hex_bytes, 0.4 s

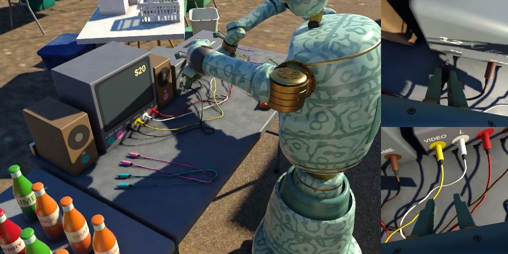R 103 726 1458, -32 93 20, 54 0 84, 32. L -43 758 1359, -29 93 21, 54 -2 84, 11. Base. Camera 804, -3 59 81, 100 4 0

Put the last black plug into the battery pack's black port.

800800800800800800B678AB8298287F18167FBFFF800800800
